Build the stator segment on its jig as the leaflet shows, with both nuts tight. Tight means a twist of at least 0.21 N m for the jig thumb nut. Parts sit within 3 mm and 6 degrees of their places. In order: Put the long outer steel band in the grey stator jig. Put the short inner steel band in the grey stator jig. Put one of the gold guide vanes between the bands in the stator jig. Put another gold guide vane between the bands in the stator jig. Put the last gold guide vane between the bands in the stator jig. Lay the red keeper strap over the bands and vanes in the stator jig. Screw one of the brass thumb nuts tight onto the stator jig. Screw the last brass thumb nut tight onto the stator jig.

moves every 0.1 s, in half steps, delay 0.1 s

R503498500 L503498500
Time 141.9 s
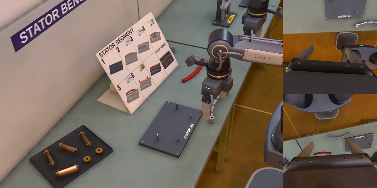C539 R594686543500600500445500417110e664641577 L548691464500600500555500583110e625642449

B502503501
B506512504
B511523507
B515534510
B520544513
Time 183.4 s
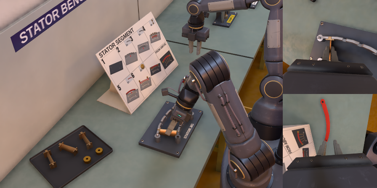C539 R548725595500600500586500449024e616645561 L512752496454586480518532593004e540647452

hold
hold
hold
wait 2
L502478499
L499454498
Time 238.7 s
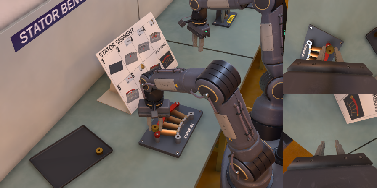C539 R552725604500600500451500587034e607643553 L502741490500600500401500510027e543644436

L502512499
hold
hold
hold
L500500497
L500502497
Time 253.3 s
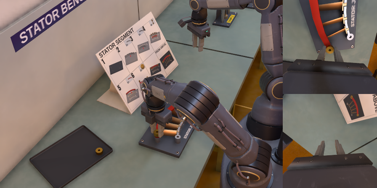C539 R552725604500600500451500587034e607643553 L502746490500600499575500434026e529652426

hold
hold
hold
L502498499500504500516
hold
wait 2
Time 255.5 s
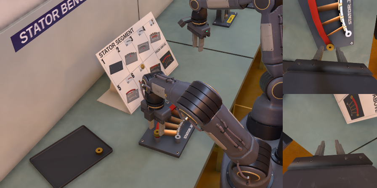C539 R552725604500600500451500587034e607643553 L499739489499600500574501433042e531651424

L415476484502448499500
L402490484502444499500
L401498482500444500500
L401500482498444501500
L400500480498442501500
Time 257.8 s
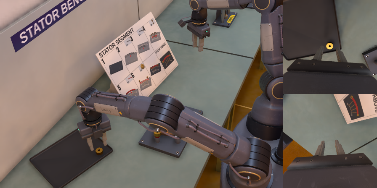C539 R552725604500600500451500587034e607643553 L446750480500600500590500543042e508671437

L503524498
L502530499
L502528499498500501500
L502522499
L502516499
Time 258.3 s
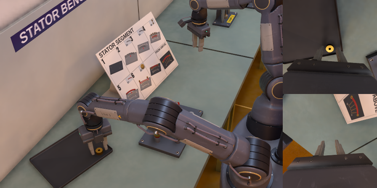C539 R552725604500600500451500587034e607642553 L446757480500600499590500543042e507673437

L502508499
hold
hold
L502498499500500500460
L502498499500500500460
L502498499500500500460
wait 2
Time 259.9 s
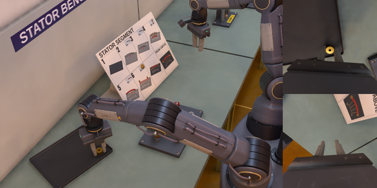C539 R552725604500600500451500587034e607642553 L446758480500600499590500543026e506673437

L511430505500484500500
L521416512500466500500
L545424529500452500500
L569444544500442500500
L582470552500440500500
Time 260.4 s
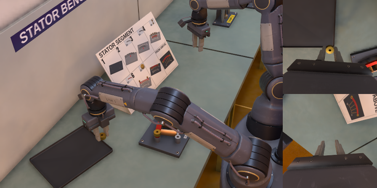C539 R552725604500600500451500587034e607642553 L455739486500600499571501571026e515663439

L586484554500438500500
L587492556502438499500
L587496556502440499500
L588498558500438500500
L590500557500438500500
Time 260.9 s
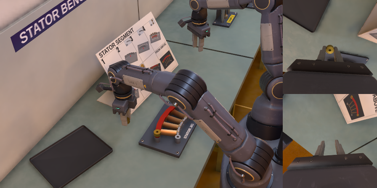C539 R552725604500600500451500587034e607642553 L475737500500600500527500596026e524655443

L590498557500438500500
L590498557500436500500e530486528
L588498558500436500500
L590500557502436499500
L587498556503438500500
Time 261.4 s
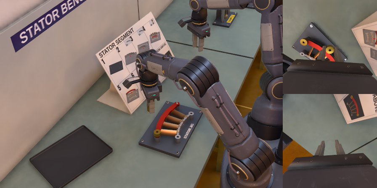C539 R552725604500600500451500587034e607643553 L501737518500600499463501593026e535650453

L586498554501438502500
L582502552500442500500
L575506547502448499500
L557514535502456499500
L542522524500464500500
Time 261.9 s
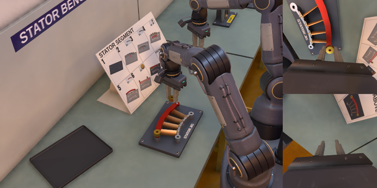C539 R552725604500600500451500587034e607643553 L521739532500600500422500563026e544648464

L523526511500480500500
L507522503
L500512497
hold
hold
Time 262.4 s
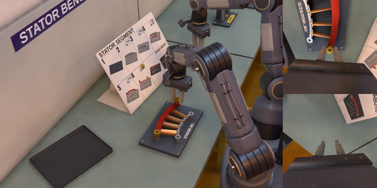C539 R552725604500600500451500587034e607643553 L524743534500600500417500556026e545649467

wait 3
L500500497
hold
hold
L500498497
hold
hold
L502498499500498500500
L502500499
hold
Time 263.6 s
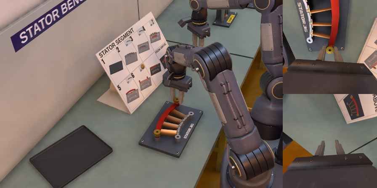C539 R552725604500600500451500587034e607643553 L524744534500600500417500555026e545649467

L500502497
L500502497
L500502497
L500502497
L500502497
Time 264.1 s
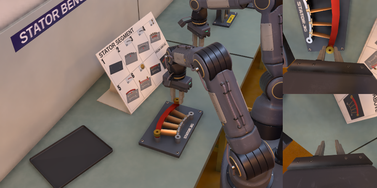C539 R552725604500600500451500587034e607643553 L524744534500600500417500555026e545650467

L500502497
L500502497
hold
hold
L502500496500546500500
L502500496500594500500
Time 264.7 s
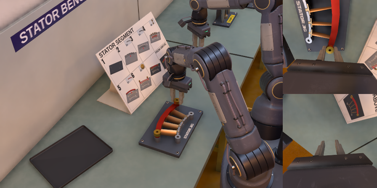C539 R552725604500600500451500587034e607642553 L524745534500600500419500558026e545650468

L502500496500610500500
L502500496500612500500
L502500496500614500500e461516486
L502500496500612500500
L502500496499610498500
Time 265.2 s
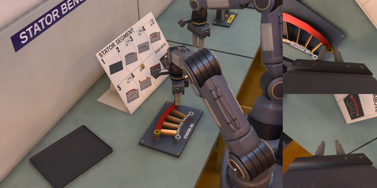C539 R552725604500600500451500587034e607643553 L524745534500600500519500598026e535653463

L502500496499612498500
L502500496500612500500
L501500494500610500500
L501500494499612498500
L501500494499612498500
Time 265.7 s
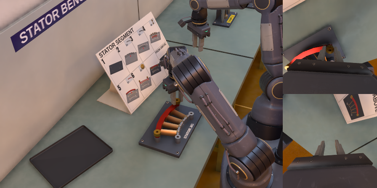C539 R552725604500600500451500587034e607643553 L524745534500600500594500533026e528657461

L502500496500610500500
L500500497500610500500e468524496
L500500497500612500500
L500500497500612500500
L500500497498610501500
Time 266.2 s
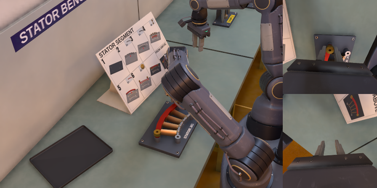C539 R552725604500600500451500587034e607643553 L523745534500600500576500435026e520662459

L500500497498610501500
L500500497500610500500e470530497
L500500497500612500500
L500500497500610500500
L500500497500602500500
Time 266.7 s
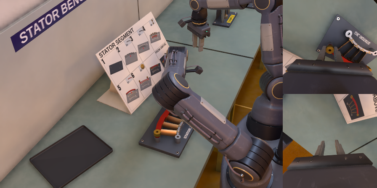C539 R552725604500600500451500587034e607643553 L523745534500600500482500402026e513669458

L500500497500566500500
L502500496500524500500
hold
hold
L500498497
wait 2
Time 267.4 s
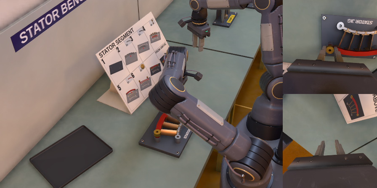C539 R552725604500600500451500587034e607643553 L523745534500600500454500411026e512671458

hold
L500498497500500500500
hold
hold
hold
L500498497500500500515
L500498497500500500508
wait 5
L500500493
L501502484
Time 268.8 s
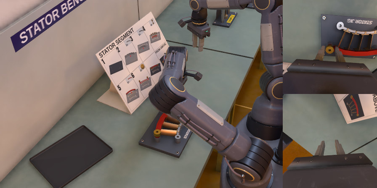C539 R552725604500600500451500587034e607643553 L523745533500600500454500411034e512671457

L512500479
L520500473
L514500465
L500500458
L479498461
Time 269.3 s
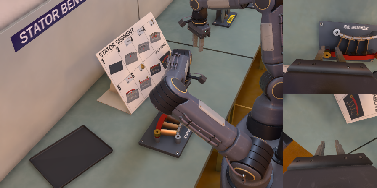C539 R552725604500600500451500587034e607643553 L527745527500600501454501411034e512668452

L469498473498498501500
L465498493
L461498508
L465498520
L473498524
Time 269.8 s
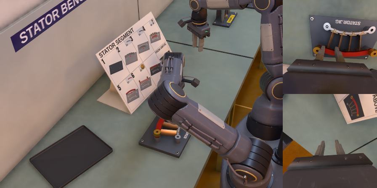C539 R552725604500600500451500587034e607643552 L518745525501600499454500411033e511669449

L487498529
L503498535
L520498535
L533498526
L542498507
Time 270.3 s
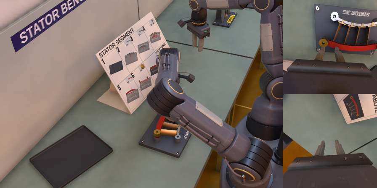C539 R552725604500600500451500587034e607643553 L517746533499600500456500410034e511671456

L548498488
L543498474
L530498469e500496486
L513500466
L497500461
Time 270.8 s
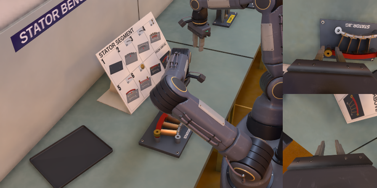C539 R552725604500600500451500587034e607643553 L527745530500600501454501411035e512669454

L480500462
L469498473
L464498491
L461498508
L465498520
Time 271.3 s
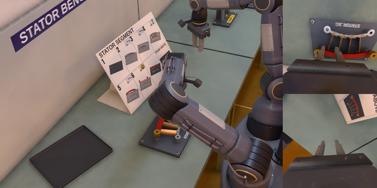C539 R552725604500600500451500587034e607643552 L520745524501600500454500411033e511669449

L473498524
L487498529
L503498535
L522498534
L532498524
